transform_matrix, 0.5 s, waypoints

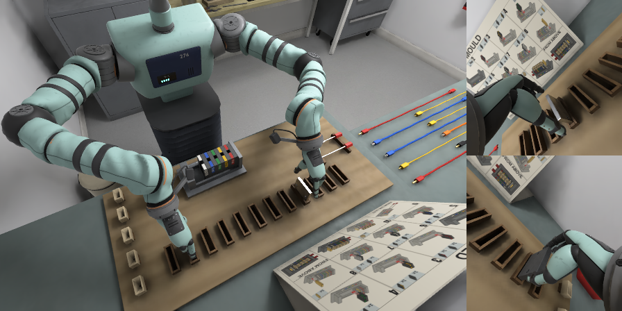R 674 -175 85, -1 0 -100, 100 0 -1, 36, tips 13 6 105, 12 72 105, 5 38 53. L 675 175 87, 0 -1 -100, -100 0 0, 52, tips 12 6 105, 12 -82 106, 5 -36 62. Camera 864 -145 646, -53 26 -81, 45 89 -1
right matrix: -0.001 1.000 -0.005 0.674 1.000 0.001 0.000 -0.175 0.000 -0.005 -1.000 0.085; gripper: 0.036; thumb: 0.013 0.006 0.105; index: 0.012 0.072 0.105; middle: 0.005 0.038 0.053
left matrix: 0.003 -1.000 -0.002 0.675 -1.000 -0.003 -0.006 0.175 0.006 0.002 -1.000 0.087; gripper: 0.052; thumb: 0.012 0.006 0.105; index: 0.012 -0.082 0.106; middle: 0.005 -0.036 0.062

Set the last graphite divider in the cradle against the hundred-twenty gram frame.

right matrix: -0.001 0.999 -0.036 0.620 1.000 0.002 0.001 -0.146 0.001 -0.036 -0.999 0.154; gripper: 0.020; thumb: 0.014 0.023 0.103; index: 0.015 0.054 0.103
left matrix: 0.003 -1.000 -0.002 0.674 -1.000 -0.003 -0.007 0.175 0.007 0.002 -1.000 0.087; thumb: 0.013 0.006 0.105; index: 0.012 -0.084 0.106
